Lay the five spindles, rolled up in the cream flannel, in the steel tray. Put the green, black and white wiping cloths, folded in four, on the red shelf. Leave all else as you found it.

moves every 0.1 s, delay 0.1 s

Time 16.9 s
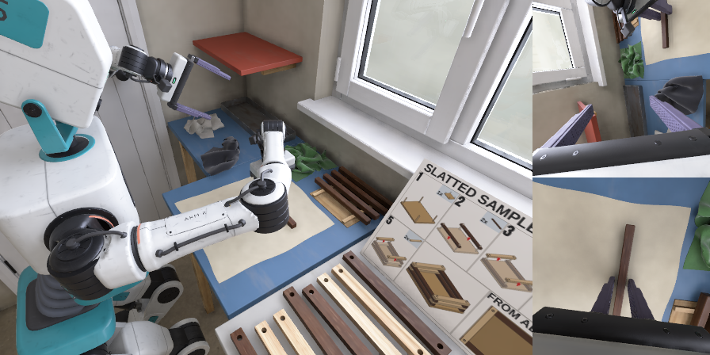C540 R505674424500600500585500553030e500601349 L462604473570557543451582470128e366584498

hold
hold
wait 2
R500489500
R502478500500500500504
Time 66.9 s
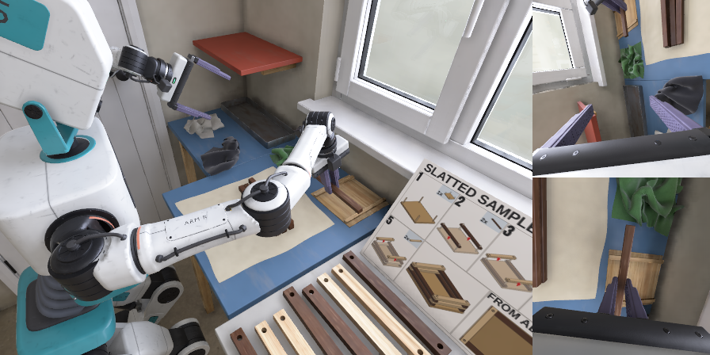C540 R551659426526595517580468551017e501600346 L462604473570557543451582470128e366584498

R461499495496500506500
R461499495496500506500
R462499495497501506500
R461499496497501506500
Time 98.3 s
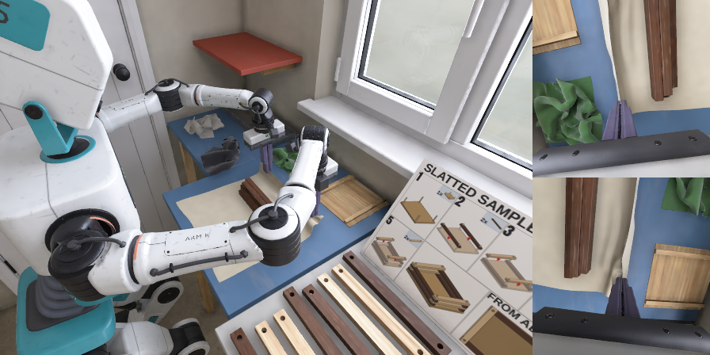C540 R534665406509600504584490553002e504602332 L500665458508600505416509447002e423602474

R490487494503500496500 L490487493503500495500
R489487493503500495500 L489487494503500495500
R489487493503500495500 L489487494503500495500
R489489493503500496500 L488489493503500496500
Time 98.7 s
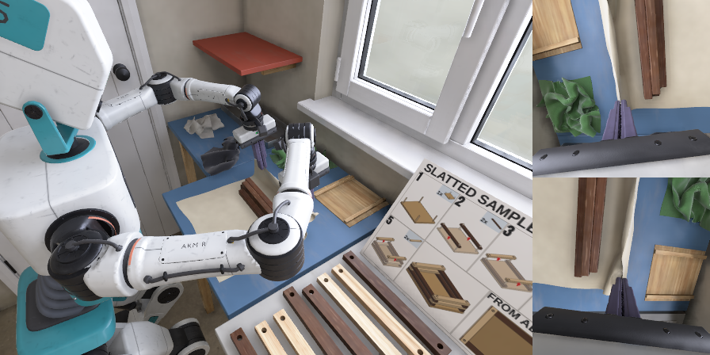C540 R529659403516598510583481552002e505599324 L496659456515598510417519448002e418599479

R488491492503500496500 L487492492502500496500
R486493492502500495500 L487493492502500496500
R485495492502500495500 L486494491503500495500
R486496491503500495500 L485495491503500495500
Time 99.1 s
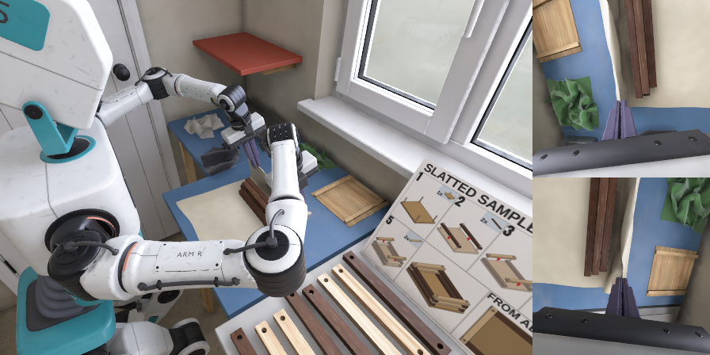C540 R524655399523596514582473551002e504597316 L490655452523596514418527449002e413596483

R486497491503500496500 L485497492503500495500
R486498491503499495500 L486498491503500496500
R486500491503499494500 L486501492504500495500
R486503491504500494500 L486504491504500494500
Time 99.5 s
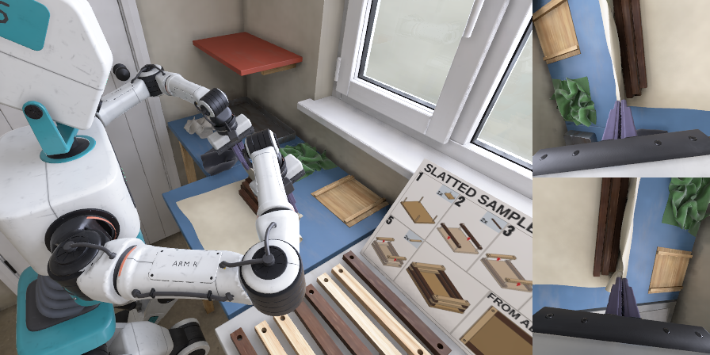C540 R518654395531593519579464550002e504597309 L484654448530593519421536450002e409595486

R486506492504500495500 L486506492503500495500
R487509492503500495500 L487508493503500495500
R489511493502500495500 L489511493503500495500
R490513494502500496500 L490513493503500496500
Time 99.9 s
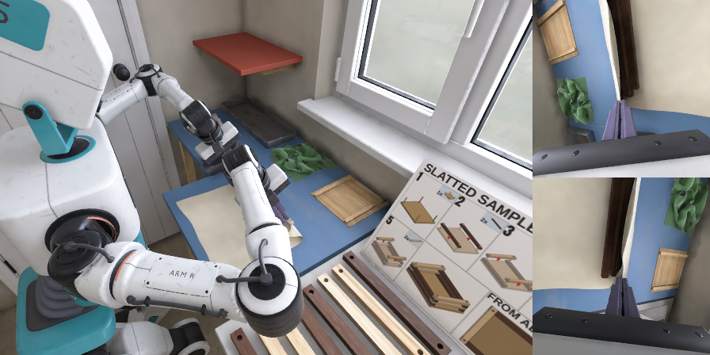C540 R512657392539589524575454548002e503599303 L478657445538589524424545453002e406595488

R492515494 L491515495
R493516495501500499500 L492515496501500499500
R495512497e499502499 L495513498
R497508498 L497509498
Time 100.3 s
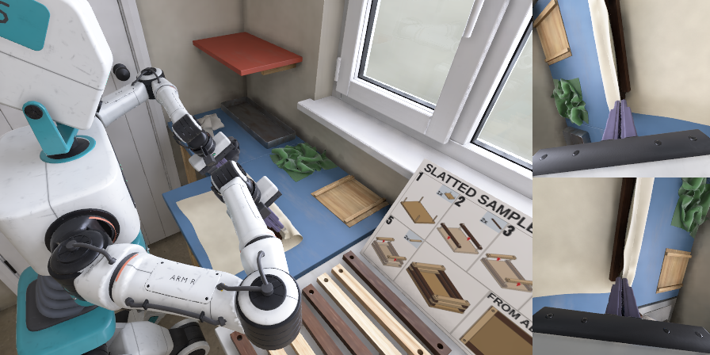C540 R508663390542587526574451547002e502602300 L475663442541587526426549454002e407598488

R499504499
hold
hold
hold
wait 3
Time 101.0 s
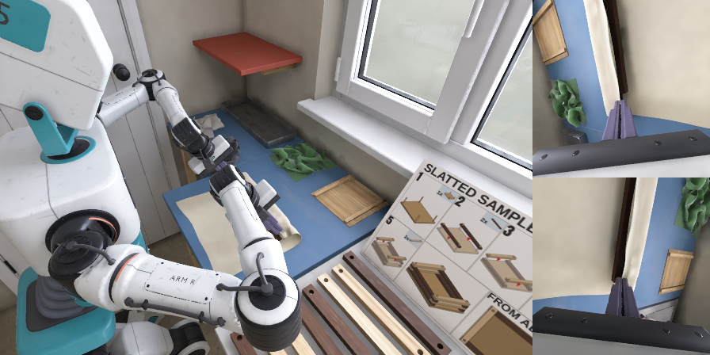C540 R508665389542587526574451547002e502602300 L474665442541587526426549454002e407600488

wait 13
R500500500500500499520 L500500500500500500520
hold
hold
hold
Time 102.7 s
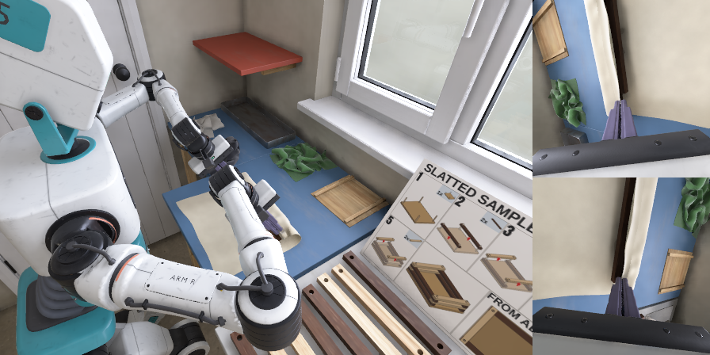C540 R508665389542587526573450547002e502602300 L474665442541587526426549454002e407600488

hold
hold
hold
hold
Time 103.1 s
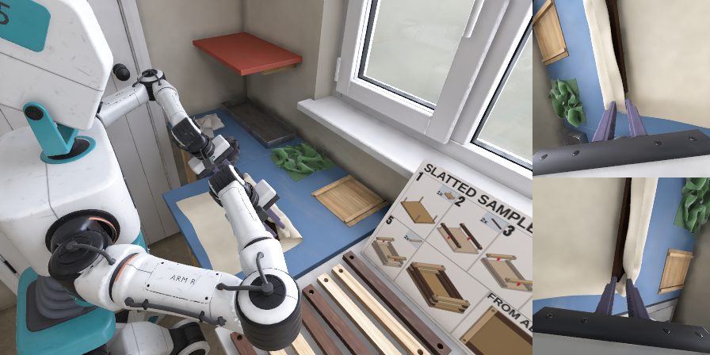C540 R508665389542587526573450547022e502602300 L474665442541587526426549454022e407600488

hold
hold
hold
R495500497500500501500 L495500497
R489500493499500502500 L489500494
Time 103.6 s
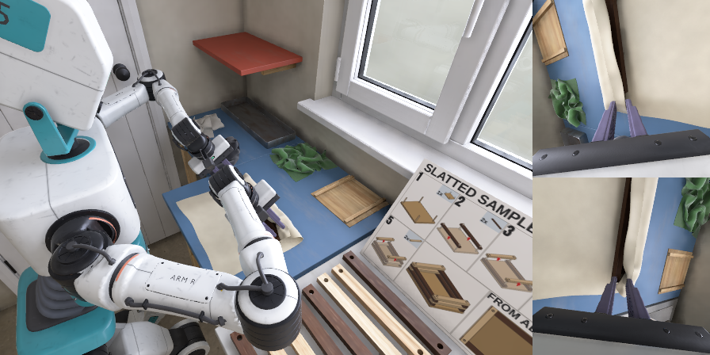C540 R508665389542587526573450547022e502602300 L474665442541587526426549454022e407600488

R484499490499501502500 L484499491499500501500
R481499489499501503504 L482498490498500503504
R480497489497500505500 L481496489497500505500e499492500
R480494489495500507507 L481494488496500507507
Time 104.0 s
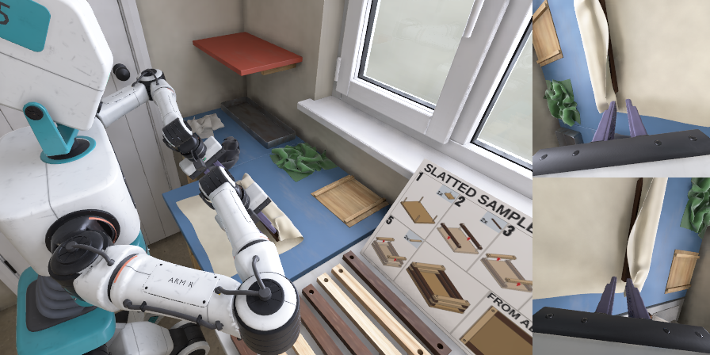C540 R501664385540588525575453547022e502602298 L468664438540588525425547453022e407599488

R481493489495500509500 L481493488495500508500
R481493488495500509500 L480494488494500509500
R480495487494500509500 L479496487494500510500
R479498487494500509500 L479498487495500509500
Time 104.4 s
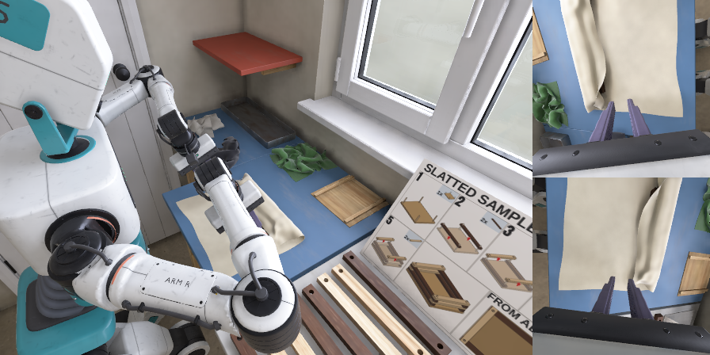C540 R492661379527595517580468550029e501599298 L458661432528594517420533450029e406596488

R478500487495500509500 L479500487495500509500
R478501486495500509503 L478501487495500509503
R478501487494500509500 L478502487495500509500
R478502487494500509500e500497501 L478502486495500509500
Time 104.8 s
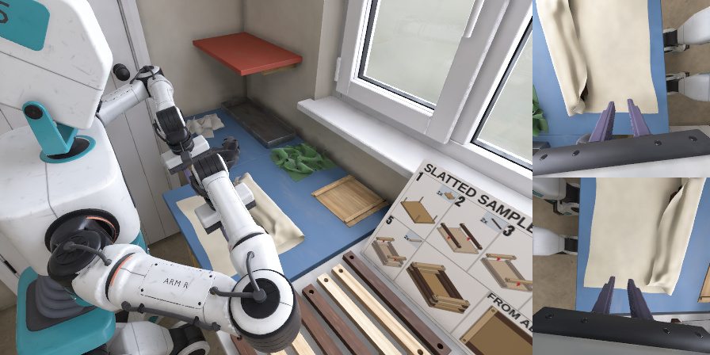C540 R483661374516598511583481552029e501599298 L450661427517598511417520448029e406597488

R478502487495500508500 L478502486495500509500
R478501486495500508500 L478501487495500508500
R483501489496500507500 L483501490496500506500
R490501494497500505500 L489501493497500504500
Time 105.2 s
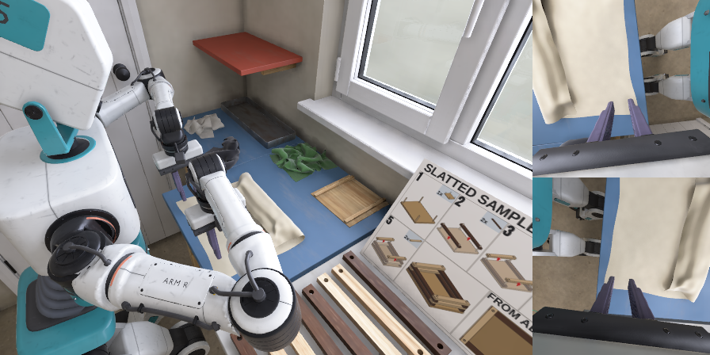C540 R474662368504600503585495553032e501598298 L440662421504600503415505447032e407598488

R495500497
L499500499
hold
L500500500
R500501500
R500505500 L500504500500500501500
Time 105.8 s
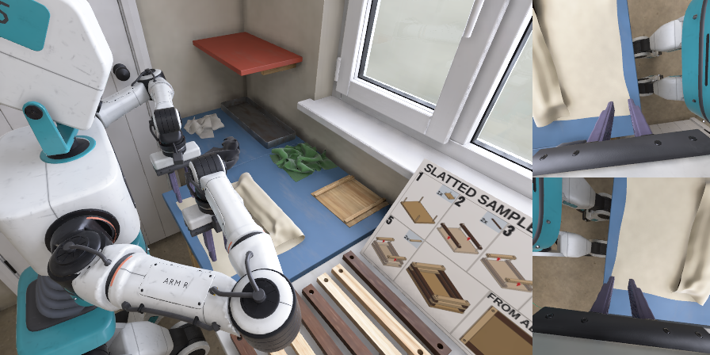C540 R471662366500600500585500553032e501598298 L438662419501600500415501447032e407599488

R500509500 L500509500
R500513500 L500513500
R500516500 L500515500
R499517499 L501517501500499500500
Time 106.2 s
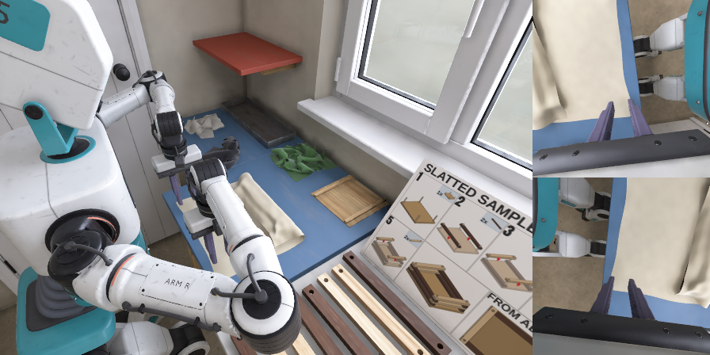C540 R471664366499600500585500553032e501600298 L438665419500600500415500447032e407601488

R499517499 L501516501
R499513500 L500512500
R500508500 L500508500
R500504500 L500504500
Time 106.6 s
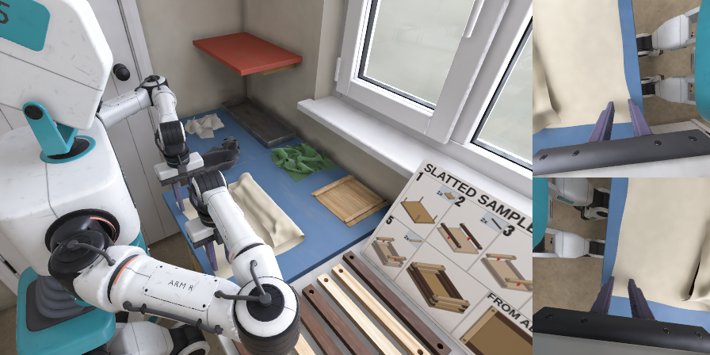C540 R471672366499600500585501553032e501604298 L438672419500600500416500446032e408605488

hold
hold
hold
hold
R500501500 L500501500
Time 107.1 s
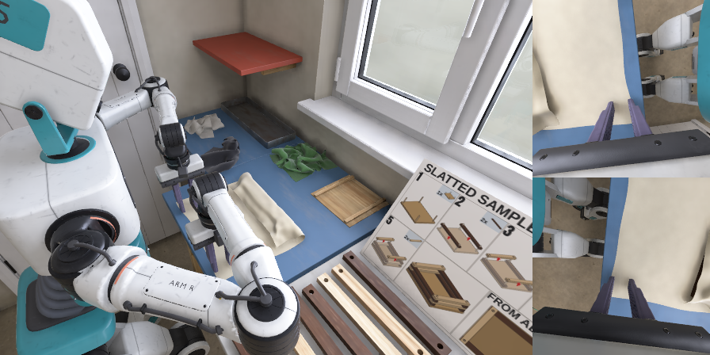C540 R471673366500600500585500553032e501604298 L438673419500600500416500446032e408606488

R500502500 L500503500
R500502500 L500503500
R500502500 L500503500
hold
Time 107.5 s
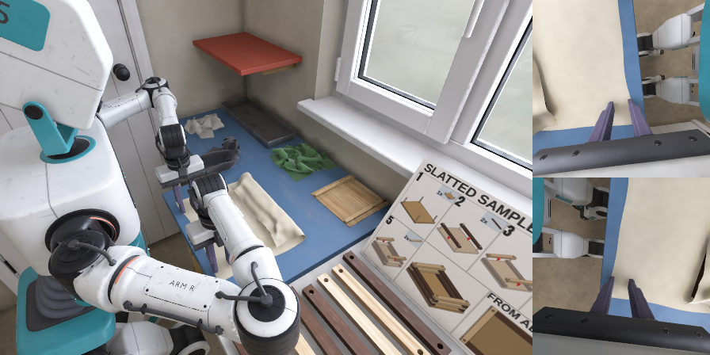C540 R471674366500600500585500553032e502605298 L438674419500600500416500446032e408606488

R500501500
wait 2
R501501500500500500496 L500502501500500500495
R501502501 L501502501
R502502501500500500490 L502503501500500500490
R502502501 L503503502500500500490
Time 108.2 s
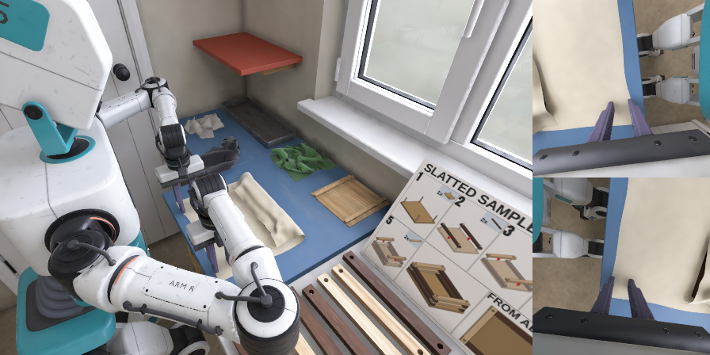C540 R471674366500600500585500553028e502605298 L438674419500600500415500447032e407606488

R503502501500500500497 L502503502500500500497
R503503502 L503503502
R503502502500500499496 L503503502500500500492
L503503502
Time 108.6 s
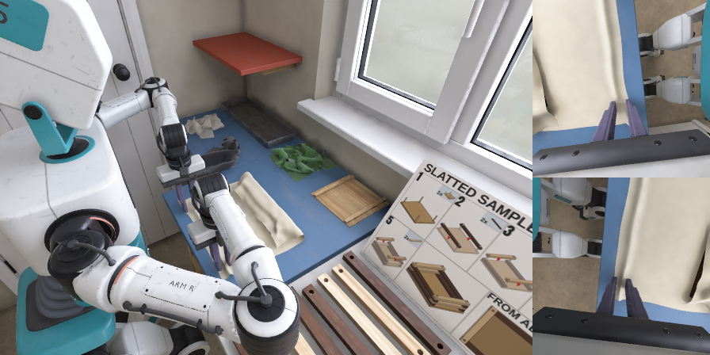C540 R471674367499600500585500553019e502605298 L439674420500600500415500447022e407606488

R502503501500500500496 L502503502500500500497
R503503501 L502503503
R503503501500500500497 L502503503500500500497
R503502501 L503503502
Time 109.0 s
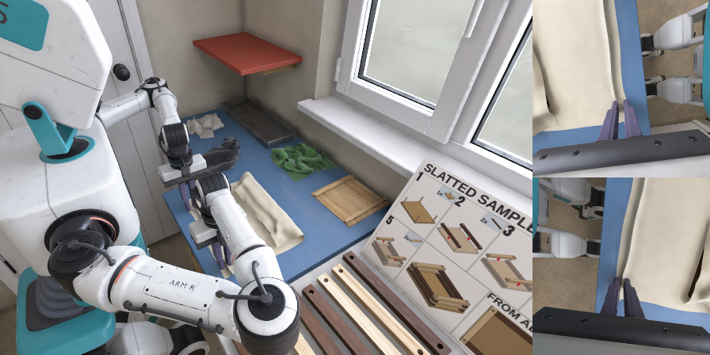C540 R472674367500600500585500553011e502605298 L440674420500600499415500447012e407606488

R503503501500500500497 L503503502501500501497
R503503502
R503503501 L502503503
R503502501 L503503503
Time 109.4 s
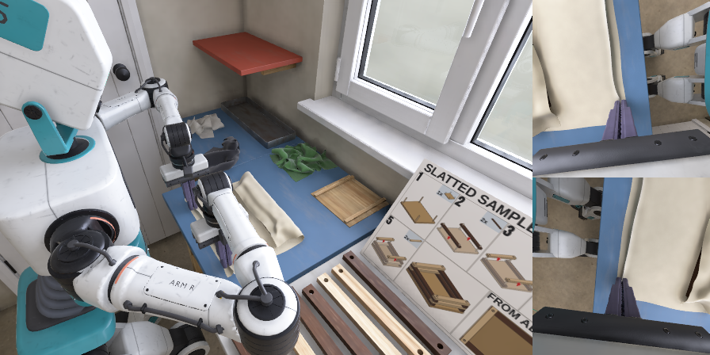C540 R473674368500600500585500553002e502605298 L440674421499600500415499447002e407606488

R503503501
hold
hold
L500504501
hold
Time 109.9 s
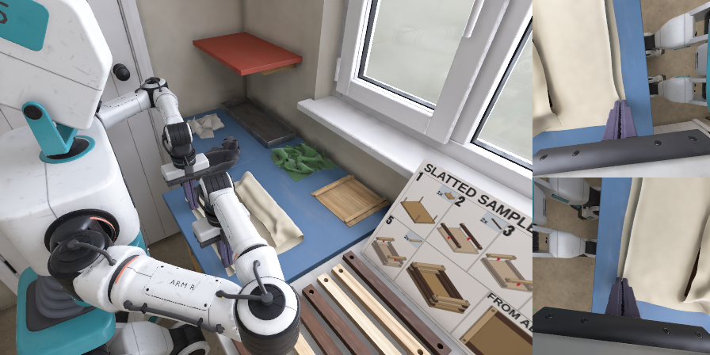C540 R474674368500600500585500553002e502605298 L441674421499600500415499447002e407606488

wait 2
R501497500 L501498502
R503490501 L502491503
R504483502 L504484504500500499500
R505478502 L506479504
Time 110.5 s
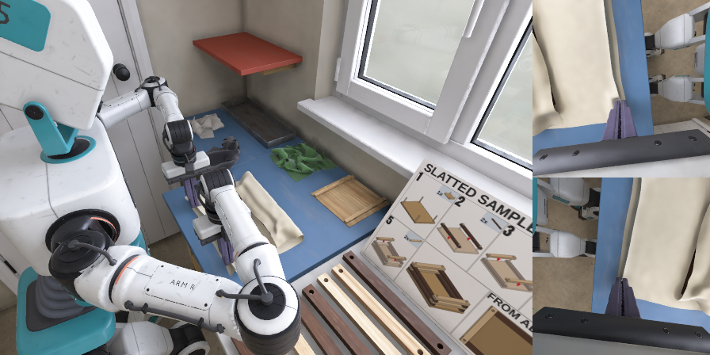C540 R475671369499600500585500553002e502604298 L442671422499600500415499447002e407606488

R508478504 L507478505
R510479505 L509479506
R511481506499500500500 L511481507500500501500
R512481508499500500500 L512481508
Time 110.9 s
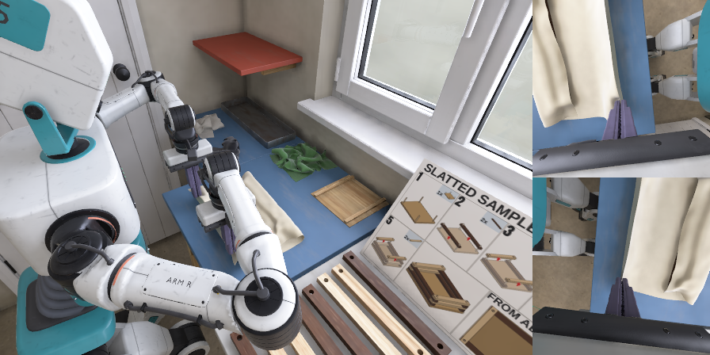C540 R478661371500600500585500553002e502600299 L445662424500600499415500447002e406601489

R513482508499500501500 L512482508500500501500
R513482507499500501500 L513482508499500501500
R514483508499500501500 L514483508499500502500
R514485509498500501500 L514485509
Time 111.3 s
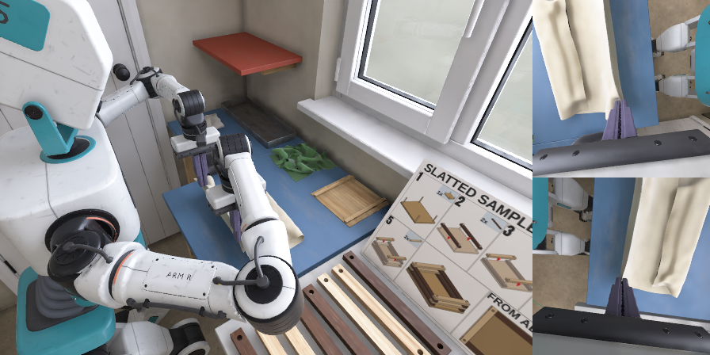C540 R484653374498600499585502553002e502597302 L451654428498600498415497447002e406598488

R516488510498500501500 L516488510500500502500
R518490510499500502500e501493510 L517490511499500502500
R519492511499500502500 L518492512499500502500
R519493511499500501500 L518493512499500502500
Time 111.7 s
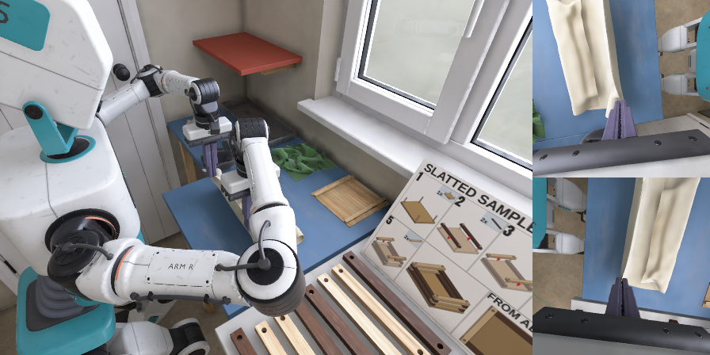C540 R490649378495600497585506553002e503594307 L457649432495600497415494447002e408596486

R519493511499500501500 L519493512e505490494
R519492511499500502500 L519492512500500501500e504484493
R519493511499500502500 L519493512499499502500e506489492
R519496512499500501500e500493515 L519496512
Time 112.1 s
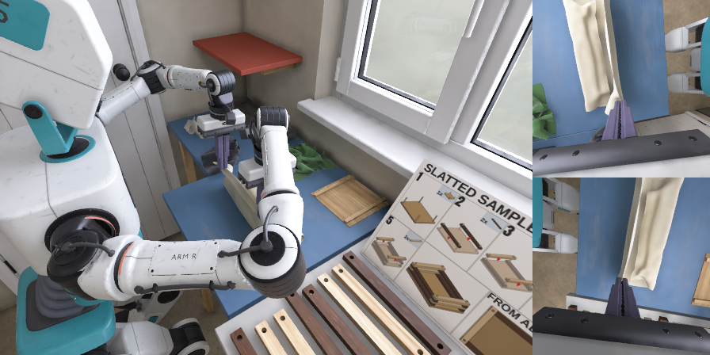C540 R499645384491600495584510553002e503593313 L466645437492600495416491447002e411592484

R519499512498500501500e499490516 L519499512499500502500
R519500511498500501500e499492517 L519500512
R520502511499500502500 L520502513499500502500
R520502512499500502500 L520503513499500502500
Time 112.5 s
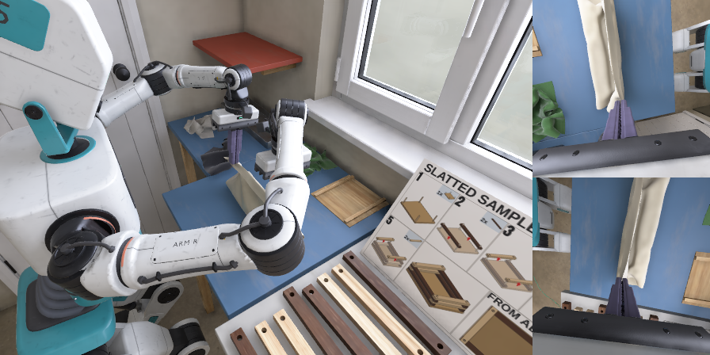C540 R507644389489599493584514552002e503590320 L475644443489599493416487447002e415591480

R520503512499500501500 L519503512499500502500
R520504512499500501500 L519504512
R519507511499500501500 L518507511500500501500
R518511510499500501500 L517510511499500502500
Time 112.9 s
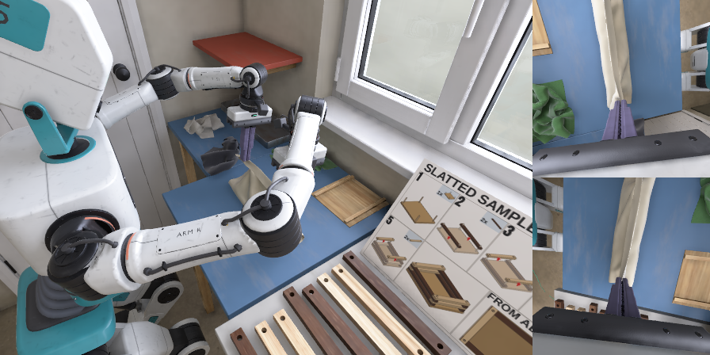C540 R516646395485598491584517552002e503591329 L483646448486599491417483447002e420593475

R517513510499500501500 L517513511
R516514509499500501500 L516514510500500501500
R515516509 L515515509
R514517508499500500500 L514517509500500501500
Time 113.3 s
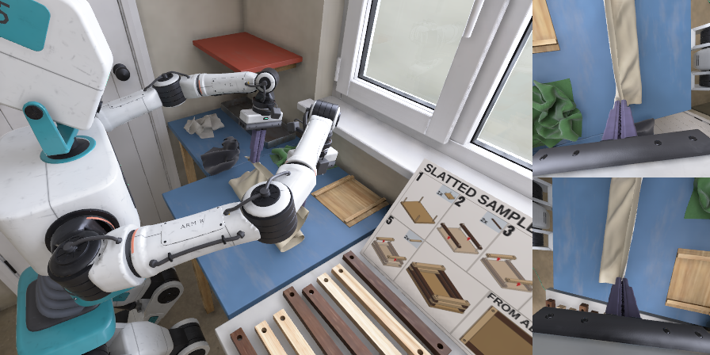C540 R523651399483598489583520552002e502594338 L490652453483598489417480448002e427595468

R512519507 L512519508
R510520506 L510520506
R508521504 L508521505
R506522503 L506522504
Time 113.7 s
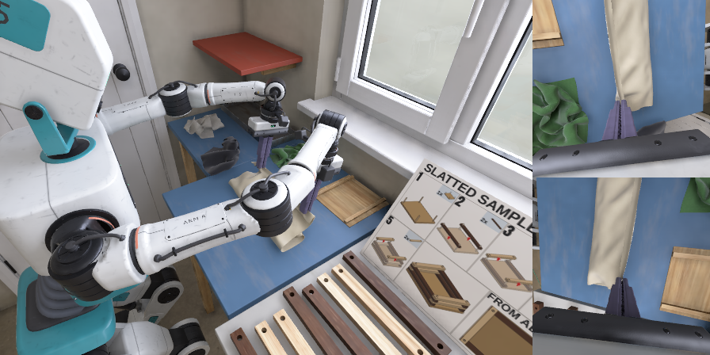C540 R528660402482598489583521552002e501598345 L495660456482598488418479448002e432600461

R502523501 L502523502
R499522499 L499522500
R498517499 L498518499
R499511499 L499511500
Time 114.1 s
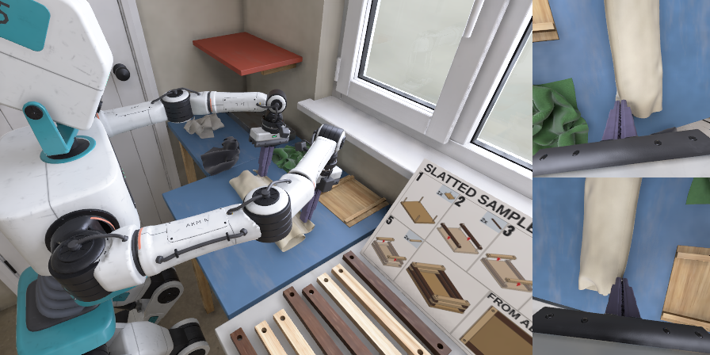C540 R528669402483598489583521552002e501603346 L495670456482598489418479448002e432605460

L499505500
R500502499
hold
R500500500 L500500500
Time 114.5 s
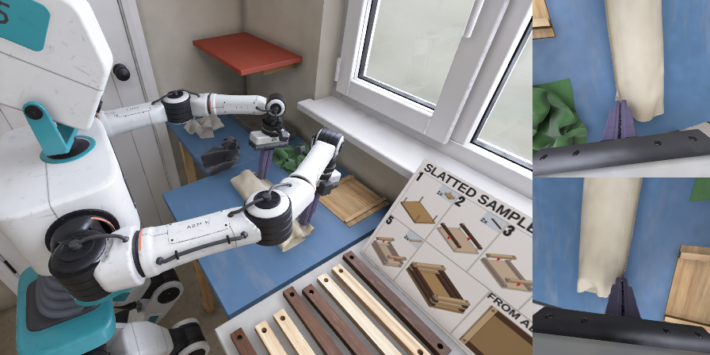C540 R528671402483598489583520552002e502604345 L495672456482598489417479448002e432606461

R500500500500500500520 L500500500500500500520
hold
hold
hold
hold
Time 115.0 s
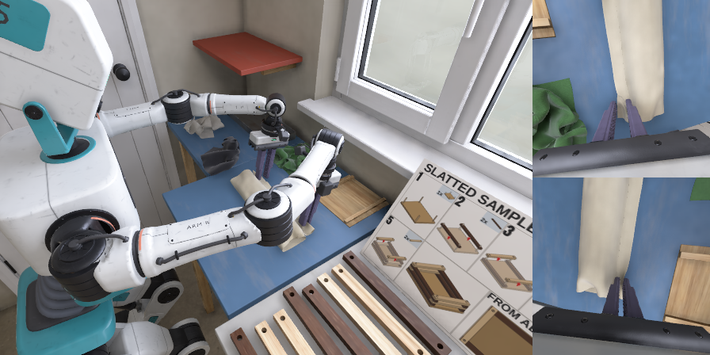C540 R528672402483598489583520552019e502604345 L495672456482598489418479447022e432606461

hold
L500500500
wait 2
R507498505502500498500 L507498504502500497500
R514496509504500495500 L514496508504501494505
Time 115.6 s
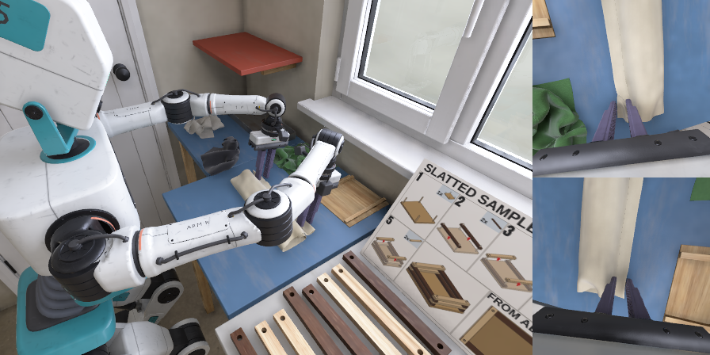C540 R528672402483598489583520552022e502604345 L495672456482598489417479448022e432606461

R515490509505500493500 L516490507504501493500
R511484505505499492500 L513484506505500492514
R504477499504500493500 L506477502505500492500
R497474494504500494504 L499474499504500494511
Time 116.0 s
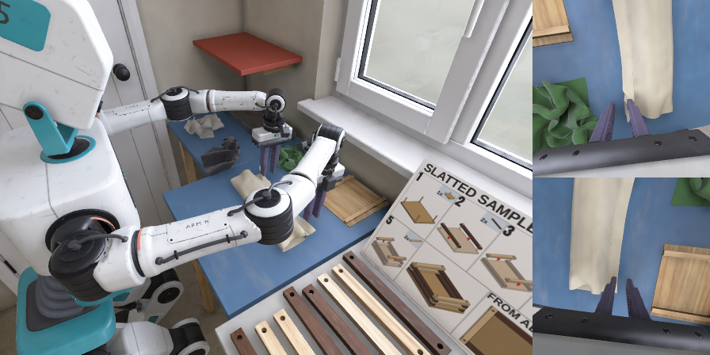C540 R533667405492600495584509553022e502602343 L501668459492600495416491447036e431603462

R494476488503500495500 L495477495502500496500
R493480482502500497500 L494482491501500497514
R493485477 L493489488
R493489472 L493493485500500500514
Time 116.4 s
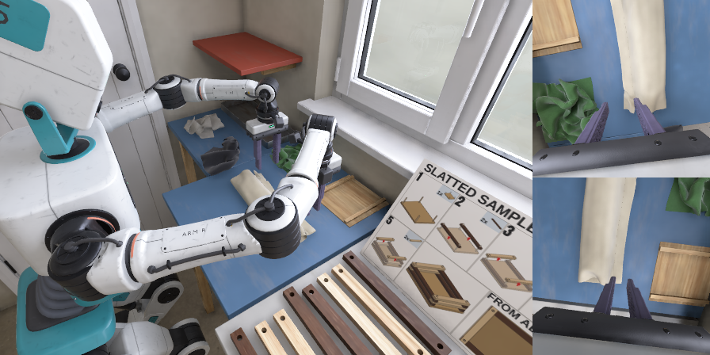C540 R532657400500600500585500553026e504596331 L500658457500600500415500447061e426597469

R493491470e499493468 L493495484
R492491471 L493495484500500500514
R492490471 L492496484
R492490471499500500504 L492496483500500500514
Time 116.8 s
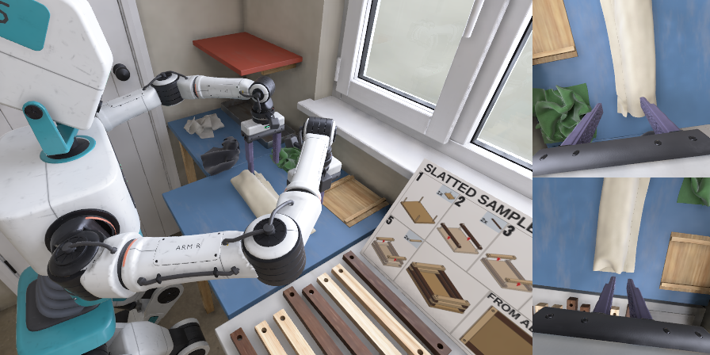C540 R528653388500600501585500553026e504594317 L497655450500600500415501447089e425595470

R493490471 L493496483
R493491470 L494496483
R495493470500500501500 L497498481
R497493470 L500500478
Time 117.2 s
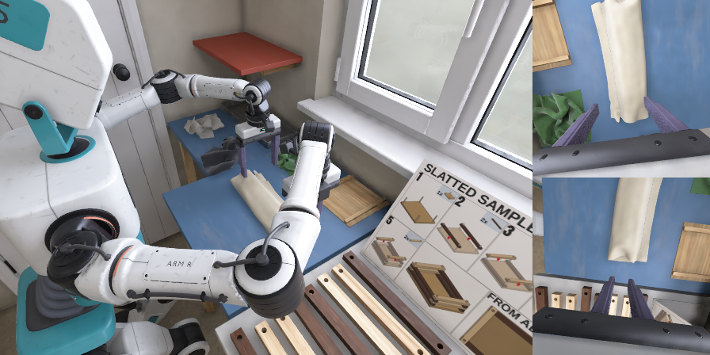C540 R525648375501600500585499553030e502593304 L494653443501600501415501447103e424594471

R499494469 L502502476
R500495469 L503502476499500500505
R500495469 L503503475
R501495469499500500505 L503503475
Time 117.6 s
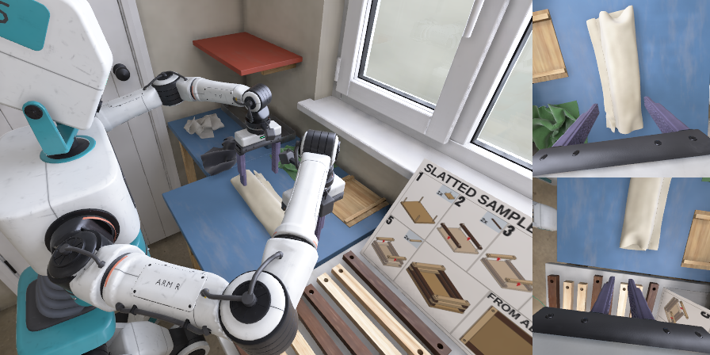C540 R525646363500600501585500553030e498594293 L494654434500600500415501447103e427594466

R501495468 L503503475
R500495470 L503502476500500500496
R500496477500500501500 L503502481
R500497485500500501505 L502501488
